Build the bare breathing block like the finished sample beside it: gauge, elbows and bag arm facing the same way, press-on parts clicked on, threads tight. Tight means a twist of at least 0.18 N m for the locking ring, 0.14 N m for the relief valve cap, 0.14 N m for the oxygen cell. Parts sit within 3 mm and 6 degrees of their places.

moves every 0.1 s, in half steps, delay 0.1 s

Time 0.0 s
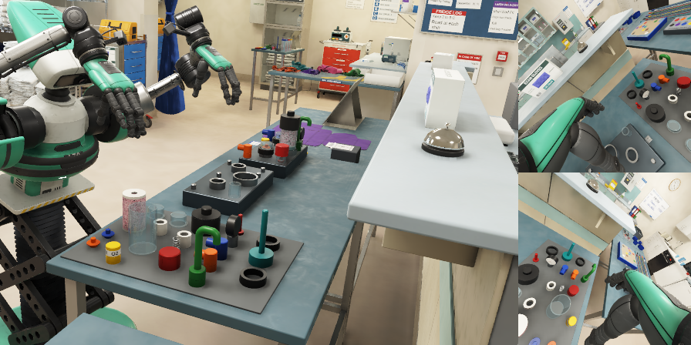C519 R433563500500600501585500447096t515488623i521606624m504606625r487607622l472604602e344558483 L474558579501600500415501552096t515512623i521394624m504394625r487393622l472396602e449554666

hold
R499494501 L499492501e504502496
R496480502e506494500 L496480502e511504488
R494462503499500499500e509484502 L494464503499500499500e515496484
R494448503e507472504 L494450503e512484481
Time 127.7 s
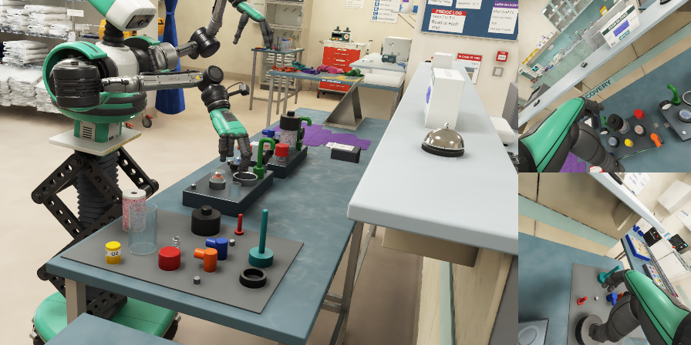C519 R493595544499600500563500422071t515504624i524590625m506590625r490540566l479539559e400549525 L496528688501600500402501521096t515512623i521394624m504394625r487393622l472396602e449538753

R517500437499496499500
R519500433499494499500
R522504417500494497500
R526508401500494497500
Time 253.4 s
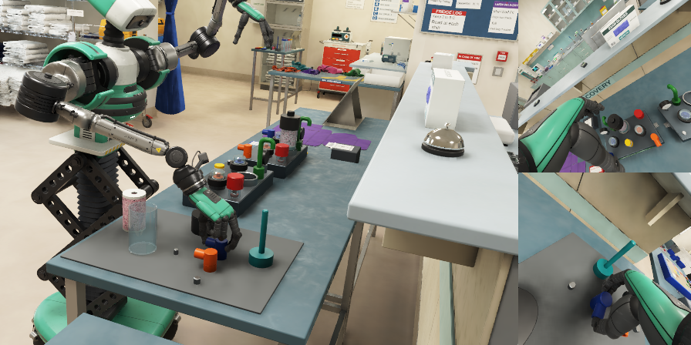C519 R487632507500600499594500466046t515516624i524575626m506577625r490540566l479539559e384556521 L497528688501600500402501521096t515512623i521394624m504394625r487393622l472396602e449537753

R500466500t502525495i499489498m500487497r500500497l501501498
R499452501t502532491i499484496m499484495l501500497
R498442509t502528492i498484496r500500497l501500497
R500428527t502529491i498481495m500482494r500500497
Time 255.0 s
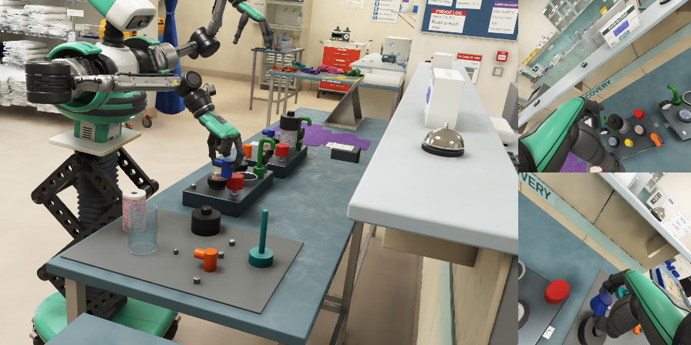C519 R486597562500600500594499465038t515521624i524574626m507575625r490541557l478542551e392545523 L496528688501600500402501521096t515512623i521394624m504394625r487393622l472396602e449537753

R496498611r500501499e567472524
R497498609e573470533
R497498609e577468541
R496502611
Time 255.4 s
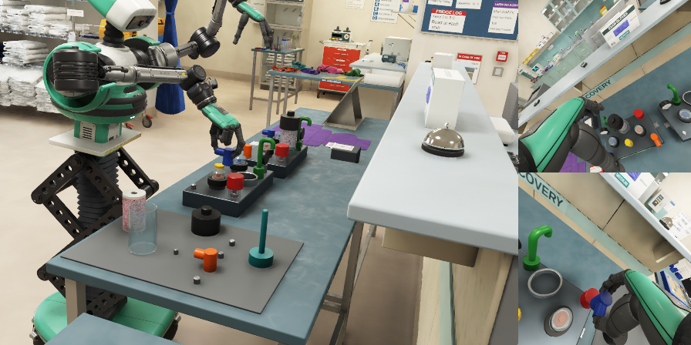C519 R486597585501600500594499466038t515521624i524574626m507575625r490542556l478542551e408539530 L497528688501600500402501521096t515512623i521394624m504394625r487393622l472396602e449537753

R496504611
R497504609
R496506608e576482571
R496510608e572482578
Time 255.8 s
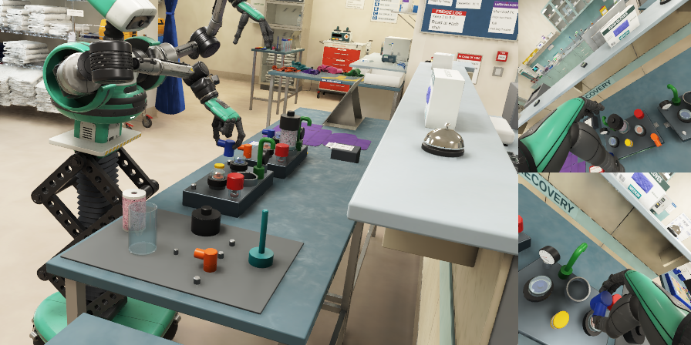C519 R485598611500600500594500466038t515521624i524574626m507575625r490542556l478542551e425535543 L497528688501600500402501521096t515512623i521394624m504394625r487393622l472396602e449537753

R497512609
R496516608
R497522606
R497530601e550510590
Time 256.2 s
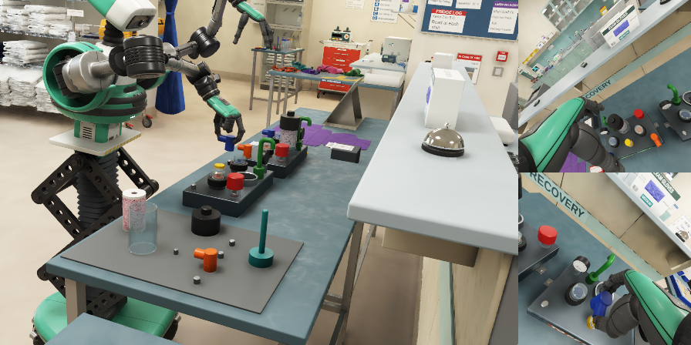C519 R484601631500600500594500466038t515521624i524574626m507575625r490542556l478542551e438534561 L497528688501600500402501521096t515512623i521394624m504394625r487393622l472396602e449537753

R496538592t504528492m499482494r500501500e541514585
R497544571e532520568
R498546547e522526550
R498540523e512520528
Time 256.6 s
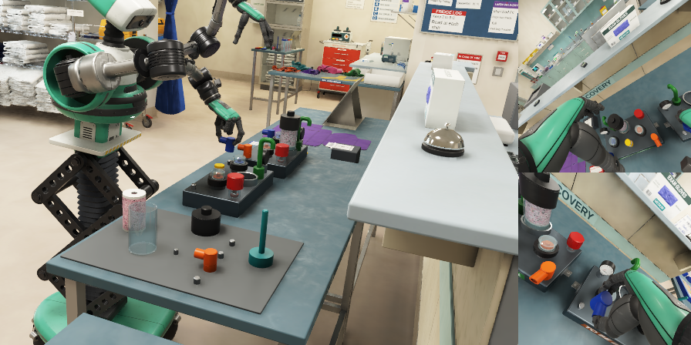C519 R484609648500600500594500466038t517521624i524574626m506575625r490543556l478542551e445538576 L497528688501600500402501521096t515512623i521394624m504394625r487393622l472396602e449537753

R499528507
R500512500
R500504500
R500500500t501528491
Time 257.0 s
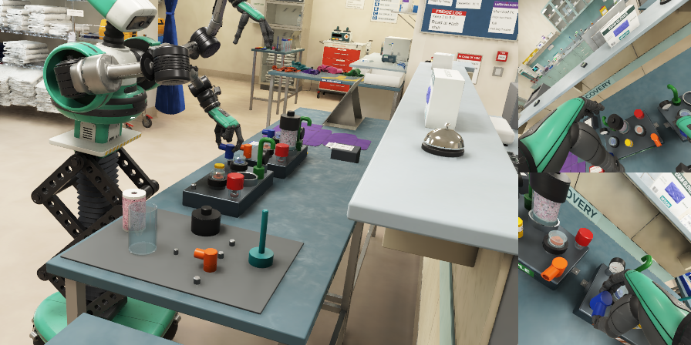C519 R484614650501600500594499466038t517521624i524574626m506575625r490543556l478542551e446540578 L497528688501600500402501521096t515512623i521394624m504394625r487393622l472396602e449537753

hold
hold
hold
hold
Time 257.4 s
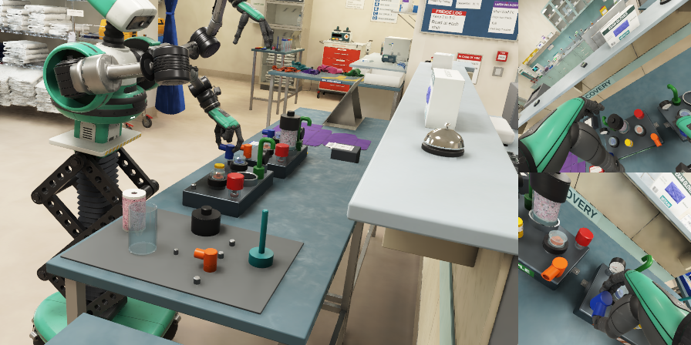C519 R484614650501600500594499466038t516521623i524574626m506575625r490543556l478542551e446540578 L497528688501600500402501521096t515512623i521394624m504394625r487393622l472396602e449537753

R499500499500498497500
R499502499497496494500
R499502499498496493500
R499502501498496493500t501528492
R500502500500496494500
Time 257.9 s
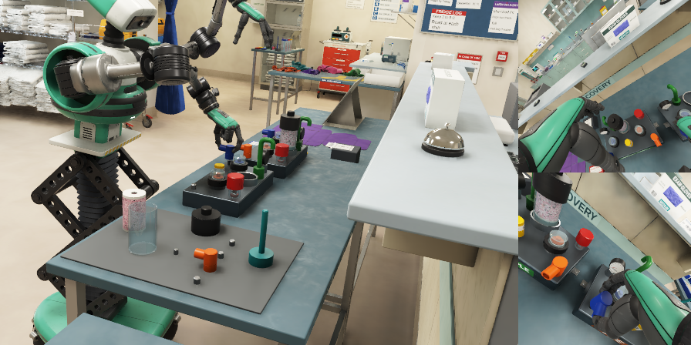C519 R484615650504600499595496468038t516521623i524574626m506575625r490543556l478542551e446540578 L497528688501600500402501521096t515512623i521394624m504394625r487393622l472396602e449537753

R499502499498496496500
R499506499
R499512499499500499500
R500516500
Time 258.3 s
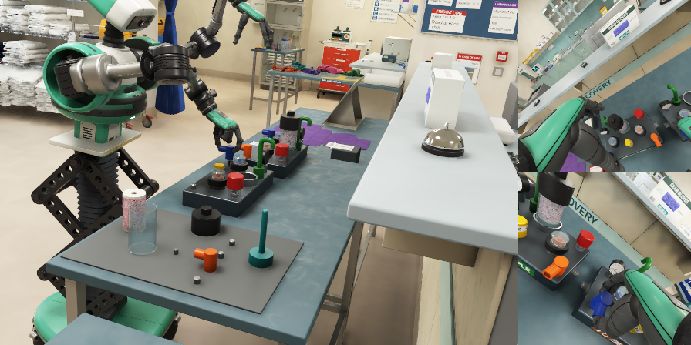C519 R484616650507600499595493470038t516521623i524574626m506575625r490543556l478542551e446540578 L497528688501600500402501521096t515512623i521394624m504394625r487393622l472396602e449537753

R500518500
R500518500
R500514500
R500508500
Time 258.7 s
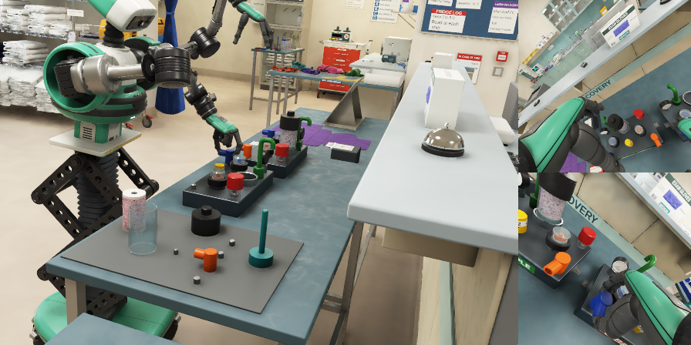C519 R484619650507600498595493470038t516521623i524574626m506575625r490543556l478542551e447543579 L497528688501600500402501521096t515512623i521394624m504394625r487393622l472396602e449537753

hold
hold
R500500500500504500500t501530491i497480495m501482494
R500502500500506500500
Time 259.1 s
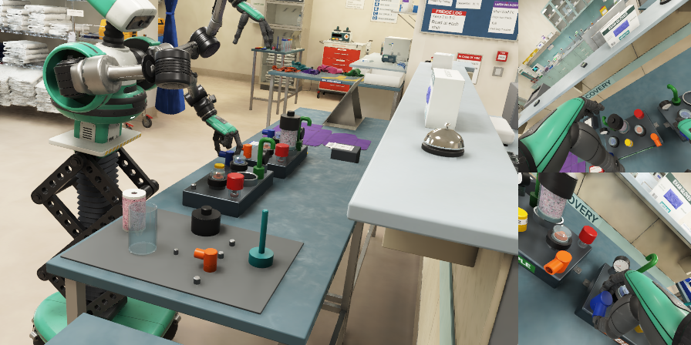C519 R484620650507600498595493470038t516521623i524574626m506575625r490543556l478542551e447543579 L496528688501600500402501521096t515512623i521394624m504394625r487393622l472396602e449537753

R500506500
R500512500
R500518500
R501524499
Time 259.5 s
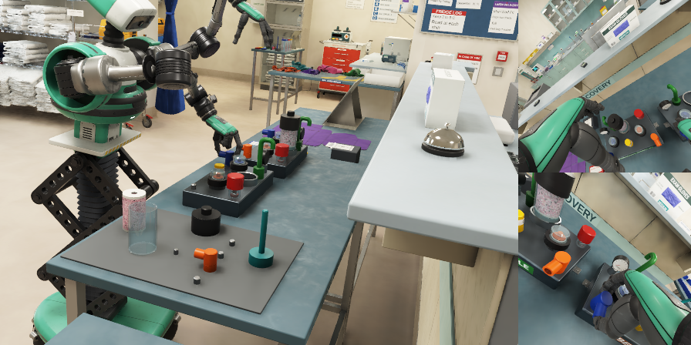C519 R484620650508600498594492467038t514521623i524574625m507575625r490543556l478542551e447543580 L496528688501600500402501521096t515512623i521394624m504394625r487393622l472396602e449537753

R501528499
R501532499t504532490i498482495m499482494
R501536499e503508508
R500538497
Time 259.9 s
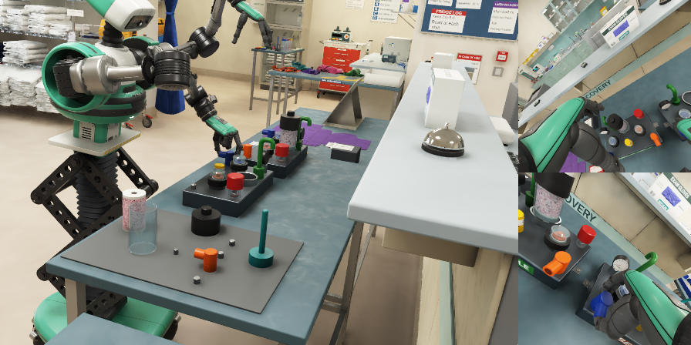C519 R484620650507600499594493467038t514521623i524574625m506575625r490543556l478542551e447544580 L496528688501600500402501521096t515512623i521394624m504394625r487393622l472396602e449537753

hold
hold
hold
R501526499
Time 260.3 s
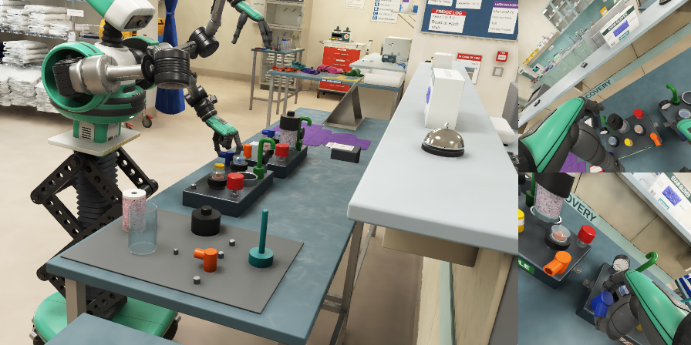C519 R484621650507600499594493467038t514522622i524574625m506575625r490543556l478542551e447543580 L496528688501600500402501521096t515512623i521394624m504394625r487393622l472396602e449537753

R500514497
R500506497
R499500499
R500498500
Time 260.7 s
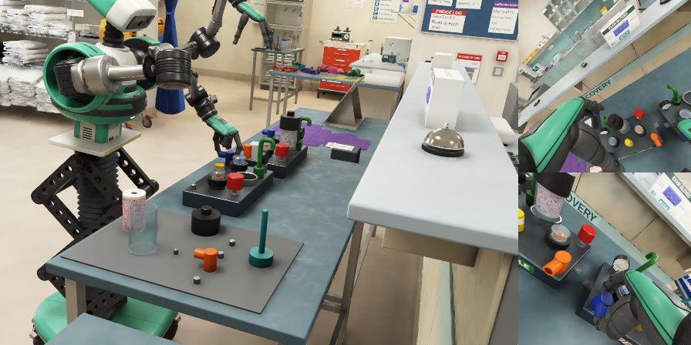C519 R484620650507600498594493467038t514521623i524574625m506575625r490543556l478542551e447543580 L497528688501600500402501521096t515512623i521394624m504394625r487393622l472396602e449538753

R500496500
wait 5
Rt501516497i499491499m500491498
R500496500500502500500t500501500i500499500m500499500
Rt500499500i500501500m500501500
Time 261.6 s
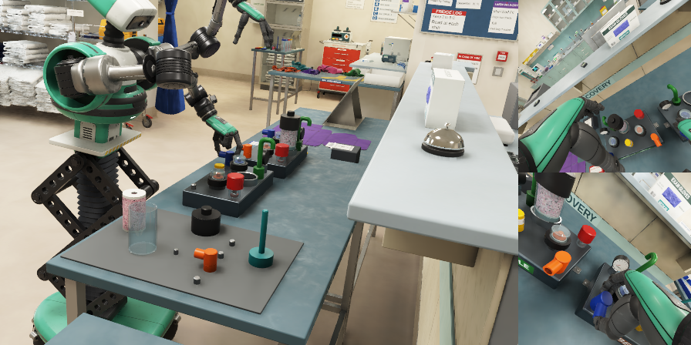C519 R484620650508600498594492467040t514520623i524574626m506575626r490543556l478542551e447543580 L497528688501600500402501521096t515512623i521394624m504394625r487393622l472396602e449537753

R500498500500502500500t500499500i500502500m500502500
Rt501499500i500502500m500502500
R499498499500502500500t501499500i500503500m500503500
Rt501491501i500508500m500508500r500498503l501498502
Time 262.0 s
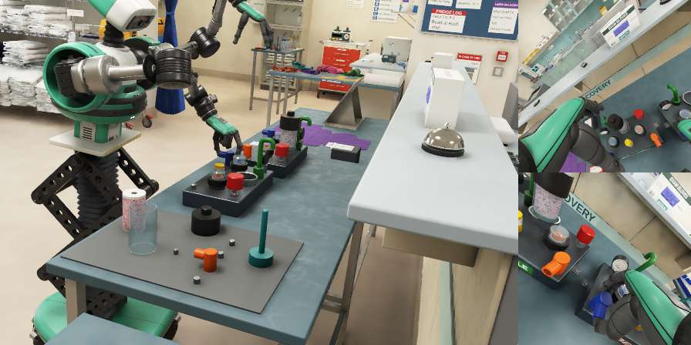C519 R484620650508600498594492466045t514517623i524577626m506578626r490543556l478542551e447543580 L496528688501600500402501521096t515512623i521394624m504394625r487393622l472396602e449537753

R500500500500502500500t501489501i499508500r500497504l500499503
R500500500r500498506l501498506
R499496501499502501500t500497500l500499504
R497478500r500500503
